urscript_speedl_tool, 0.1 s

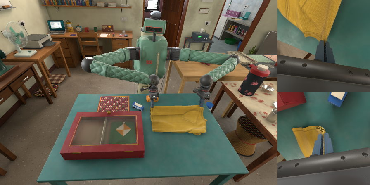R 127 729 735, 2 95 -30, -4 30 95, 5. L 525 730 754, 1 96 -30, -5 30 95, 3. Base. Camera 813, 2 63 78, 100 -3 0

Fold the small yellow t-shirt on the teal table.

speedl(in_tool([-0.001, 0.117, 0.039, 0.00, 0.00, 0.00]), a=5) # right
rq_move(240) # right
speedl(in_tool([0.002, 0.121, 0.038, 0.00, 0.00, 0.00]), a=5) # left
rq_move(255) # left
set_base([0.000, 0.000, 0.00])
